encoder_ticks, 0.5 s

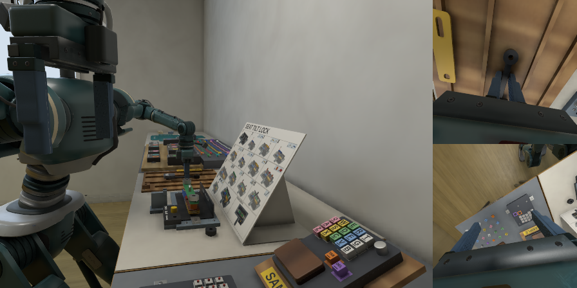R joints 10 121 3 102 123 -96 12, 334 -448 297, 0 0 -100, 0 100 0, 110. L joints 76 97 -93 130 80 -77 -129, 286 396 21, 0 1 -100, 30 -95 -1, 16. Torso joints 344. Base. Camera 518 -736 332, -9 99 -15, 100 9 1
2167,3426,2083,3212,3450,951,2187,110,2915,3150,995,3522,2962,1174,586,16,344,0,0,2048

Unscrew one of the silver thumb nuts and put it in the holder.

2167,3426,2083,3212,3450,950,2186,110,2925,3157,1014,3529,2979,1152,583,23,344,0,0,2048
